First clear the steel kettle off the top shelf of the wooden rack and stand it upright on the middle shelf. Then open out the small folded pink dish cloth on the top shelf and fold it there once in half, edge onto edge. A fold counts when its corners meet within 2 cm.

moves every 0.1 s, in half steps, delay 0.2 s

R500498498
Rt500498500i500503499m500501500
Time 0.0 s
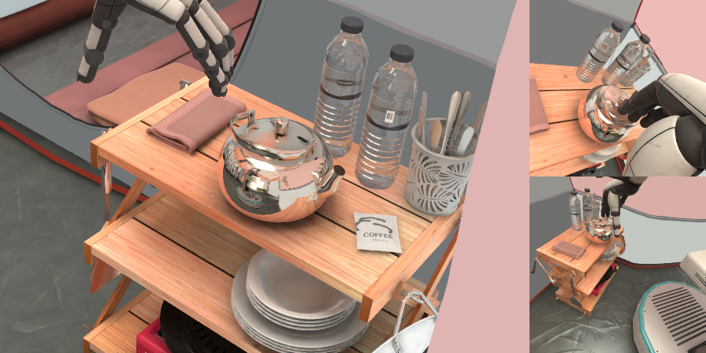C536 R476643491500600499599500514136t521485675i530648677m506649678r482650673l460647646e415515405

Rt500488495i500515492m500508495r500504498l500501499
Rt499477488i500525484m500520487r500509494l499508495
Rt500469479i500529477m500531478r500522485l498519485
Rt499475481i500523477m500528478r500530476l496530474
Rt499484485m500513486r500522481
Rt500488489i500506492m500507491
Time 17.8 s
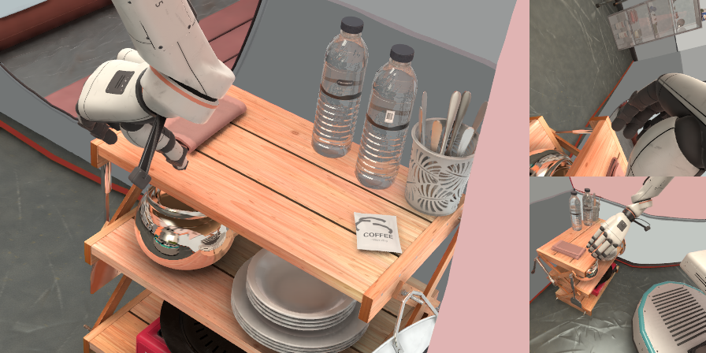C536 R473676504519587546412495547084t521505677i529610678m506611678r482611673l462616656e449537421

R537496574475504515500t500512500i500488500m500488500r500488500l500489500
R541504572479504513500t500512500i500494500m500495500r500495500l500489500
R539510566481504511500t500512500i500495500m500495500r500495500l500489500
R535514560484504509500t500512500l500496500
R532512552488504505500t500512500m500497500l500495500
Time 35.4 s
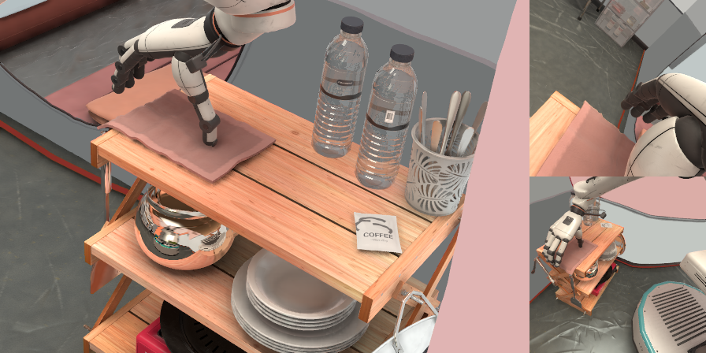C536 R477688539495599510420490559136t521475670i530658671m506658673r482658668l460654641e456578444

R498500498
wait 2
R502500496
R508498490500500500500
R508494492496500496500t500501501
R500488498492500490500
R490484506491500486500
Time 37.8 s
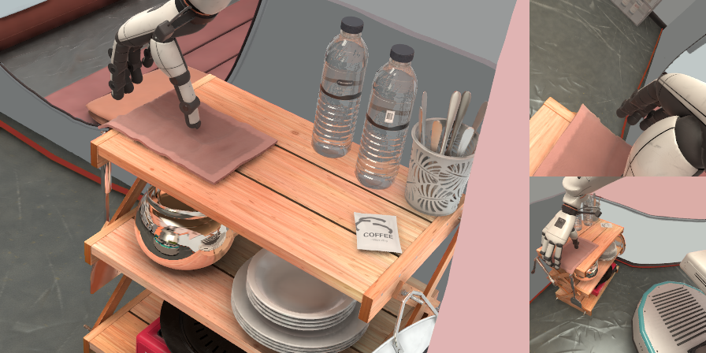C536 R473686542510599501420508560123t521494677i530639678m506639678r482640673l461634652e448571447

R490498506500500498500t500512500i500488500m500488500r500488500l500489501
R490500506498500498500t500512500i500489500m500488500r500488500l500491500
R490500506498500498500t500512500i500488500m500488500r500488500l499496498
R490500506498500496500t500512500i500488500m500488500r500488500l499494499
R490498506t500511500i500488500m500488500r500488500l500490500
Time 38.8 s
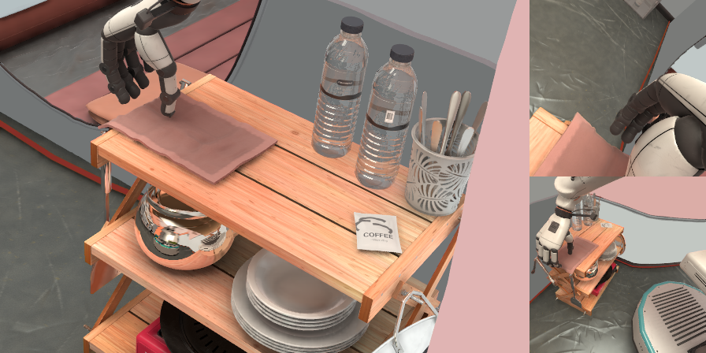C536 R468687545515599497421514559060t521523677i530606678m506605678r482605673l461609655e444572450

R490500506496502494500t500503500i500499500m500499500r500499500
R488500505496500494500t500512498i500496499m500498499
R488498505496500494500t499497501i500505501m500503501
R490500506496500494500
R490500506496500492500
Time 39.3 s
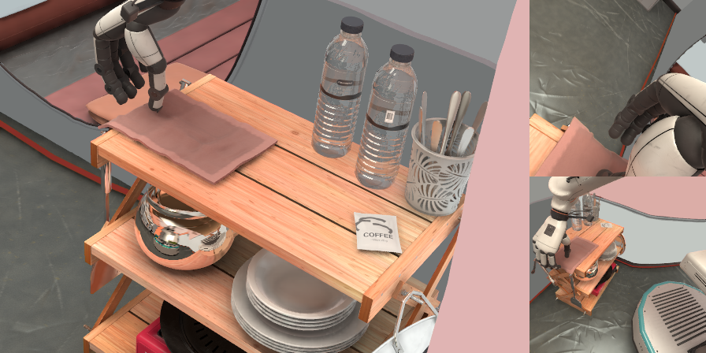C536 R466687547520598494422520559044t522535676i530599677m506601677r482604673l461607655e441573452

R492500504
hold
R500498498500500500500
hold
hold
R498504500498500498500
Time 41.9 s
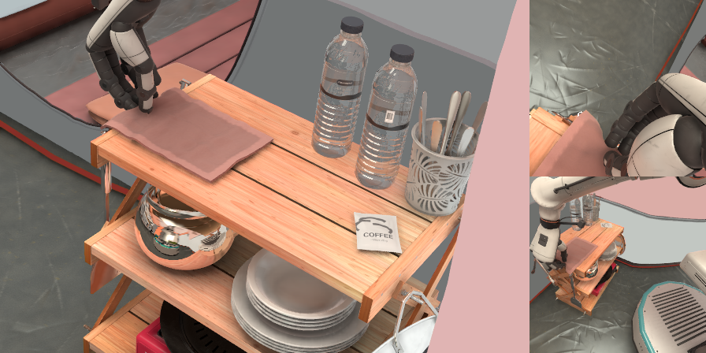C536 R467690546539590479429543556003t522558673i530581676m506583676r482581673l461584655e435577456

R502494496508500510500i500497499m500499500r500499500
R502492496511500515500t500504499i500496499m500499500l500499500
R502490494515498521500
R504490494519498525500m500499500
R506488494519498525500m500499500r500499500l500499500
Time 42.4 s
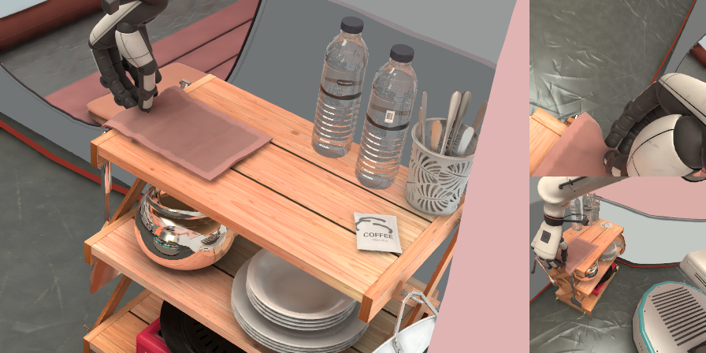C536 R467689546529595487424530558001t522558673i530581677m506582676r482580673l461583655e439574453

R504490494517498525500t500504499
R504494496513498521500i499495499m500499500
R502496496509498514500
R500496496508500508500t500504499m500499500r500499500l500499500
R498496496504500506500t501505499m500498500
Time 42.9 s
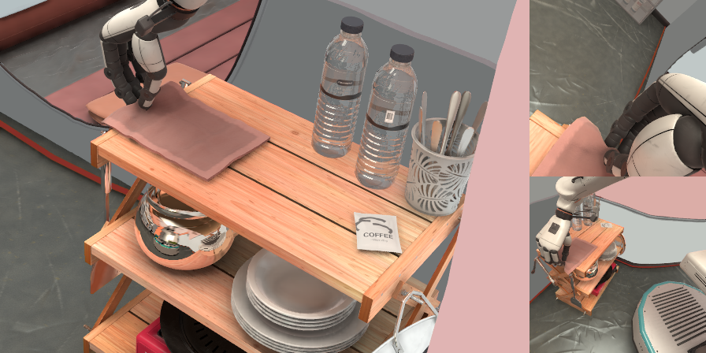C536 R468688546510599502420507559001t522559673i529581677m506581677r482579673l461582655e446573449

R500496498i500494498
Rr500499500l501499500
Rt501506498i500493498m500498499
Rr500499500l500499500
Rr500499500
Rl500499500
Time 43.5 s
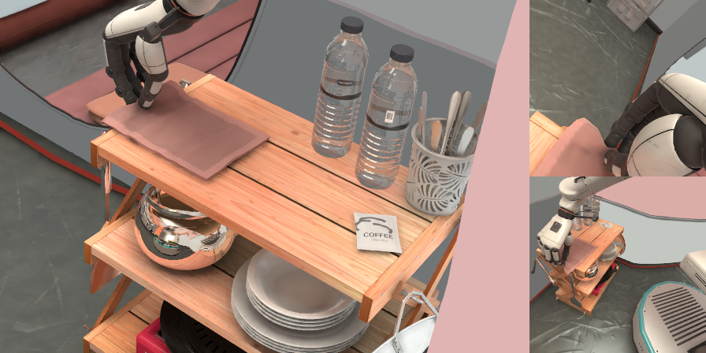C536 R468688546507600503420504559000t522559674i530581678m506579676r482577673l461580655e447574449

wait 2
R504486496504500502500
R512472493506500506500
R521458487508500508500
R521454485510500508500
R525454481510500506500
R529458477508500506500
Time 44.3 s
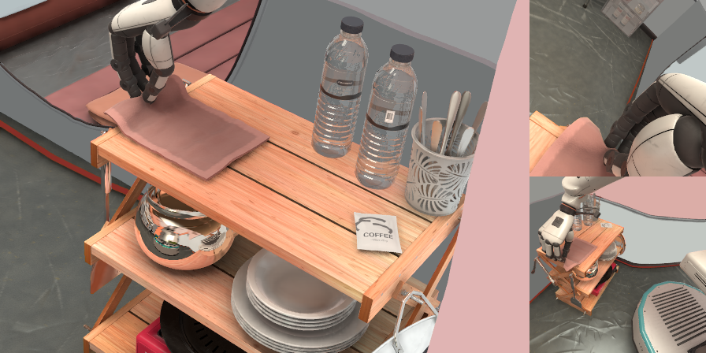C536 R471681544503600508419497559000t522559674i530581678m506579676r482577673l461579655e450569445

R535462472506500506500
R538464468508500506500
R542476464508500504500
R544486462510498502500
R544500462512498501500
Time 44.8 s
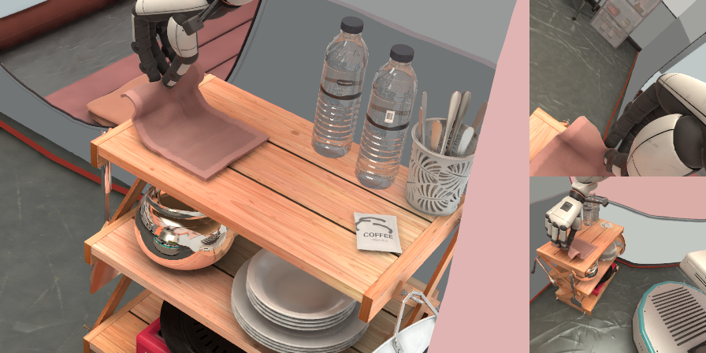C536 R479671538497599517420488559000t522559674i530581678m506579676r482577673l461579655e455563439

R544512462514498501500
R538526466512498501500
R531534471510498498500
R525532479506500498500
R521528483504500500500
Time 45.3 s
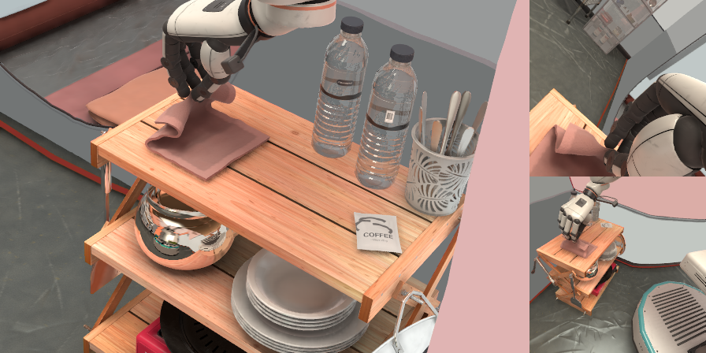C536 R491674529496596528419481556000t522559674i530581678m506579676r482577673l461579655e462565433

R517526485
R517522485
R515520485500500500500
R513518487
R506512492
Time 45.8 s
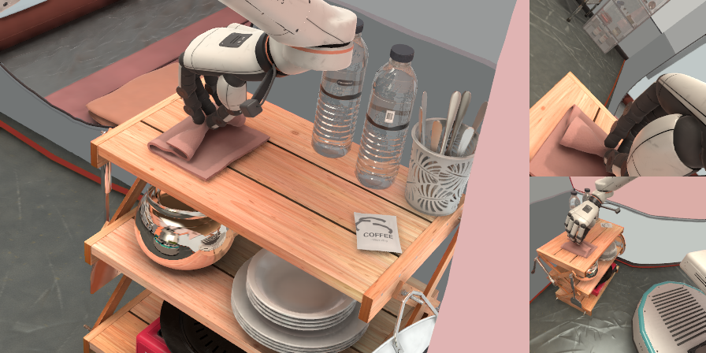C536 R497682525496595531419479555000t522559674i530581678m506579676r482577673l461579655e466571432

R502504496502500500500
hold
hold
R500496500
R502494498t500503499i500495498m500501500r500502500l500502500
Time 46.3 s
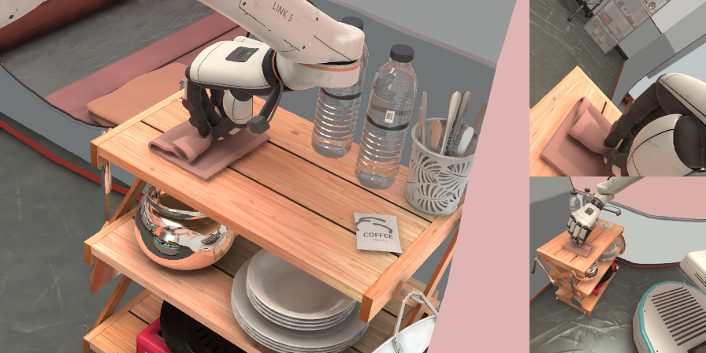C536 R498685524495595531419478554000t522559674i530581678m506579676r482577673l461579655e467572432

R502494496t499495502i500500499m500504501r500506500l500506500
R504492494t499489502i500504500m500507501r500509500l500508500
R510494490498500498500t499488503i500505501r500508500l500508500
R519494485496500496500t500491502i500505501
R521492483496502496500t500496501
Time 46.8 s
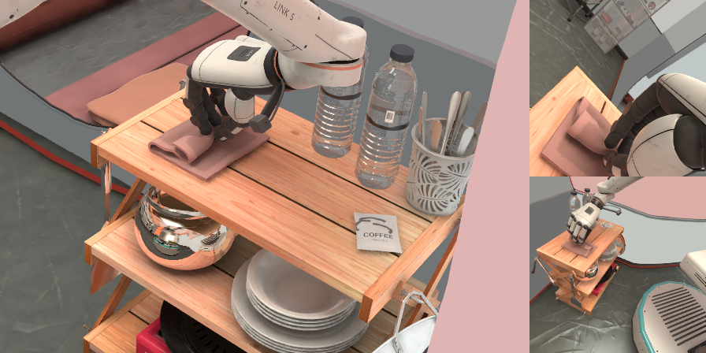C536 R499684523495595531419478555009t521553675i530583677m506584677r482584673l461586655e467572431

R517486485496502496500
R510472490494500494500
R502458496494500494500
R494450498494502494500
R486450495494502496500
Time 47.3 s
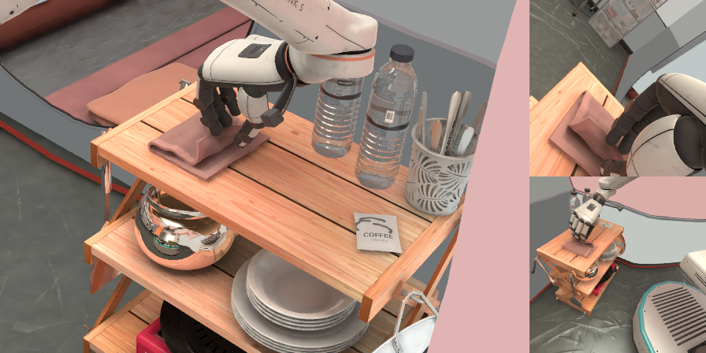C536 R504680520500596527419484556018t521547677i530586678m506586677r482587673l461589655e467567430

R473450487496500496500
R459448480496500496500
R447444472
R439442469496500498500
R443448469496500498500
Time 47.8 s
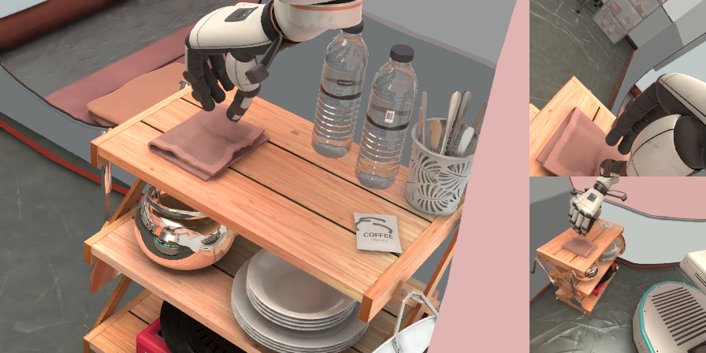C536 R497666517505597523419490557018t521547677i530586678m506586677r482587673l461589655e458550426

R451456474
R465468480498500500500
R475478487
R486488493
hold
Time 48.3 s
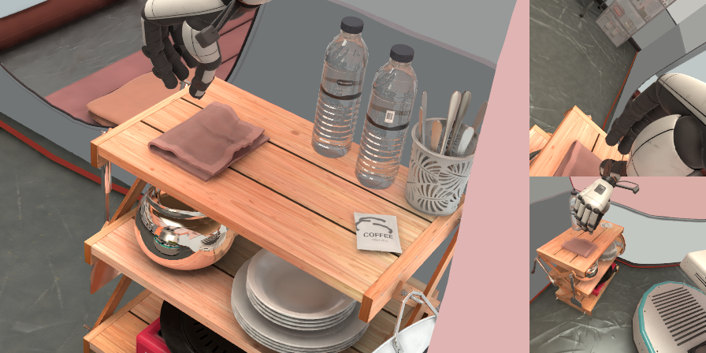C536 R485655510507597522419493558018t521547677i530586678m506586677r482587673l461589655e449536420

hold
hold
hold
hold
hold
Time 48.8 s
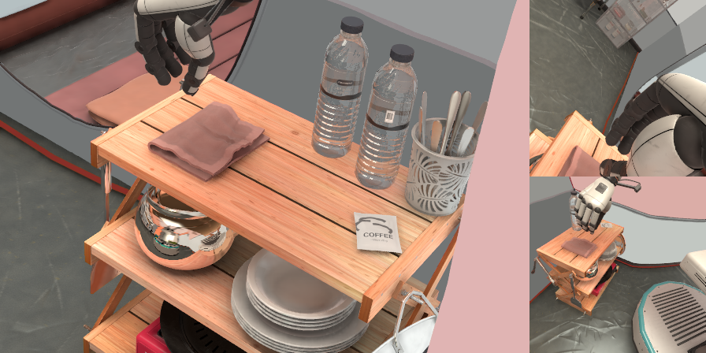C536 R484654509506598521419493558018t521547677i530586678m506586677r482587673l461589655e449536420

hold
hold
hold
hold
hold
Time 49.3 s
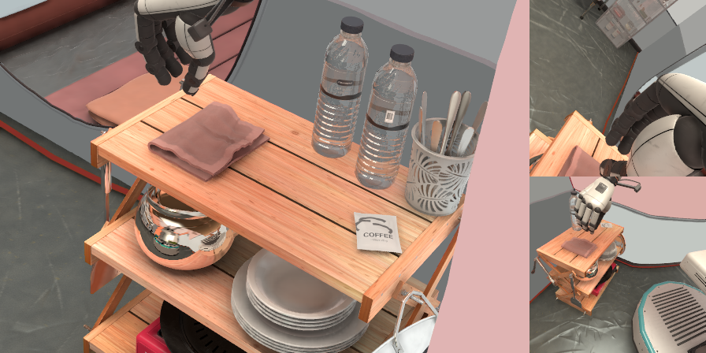C536 R484654509506598521419493558018t521547677i530586678m506586677r482587673l461589655e449536420

hold
hold
hold
hold
hold
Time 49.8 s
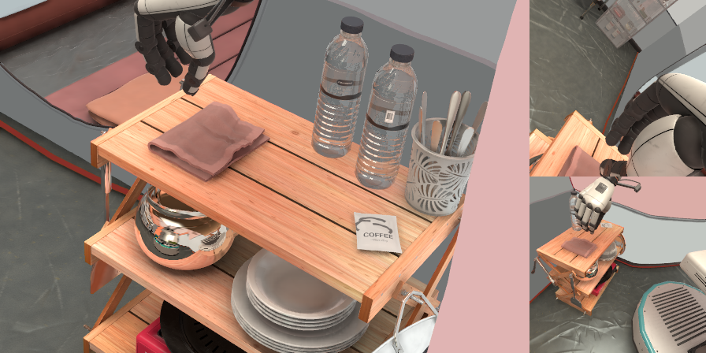C536 R484654509506598521419493558018t521547677i530586678m506586677r482587673l461589655e449536420

done
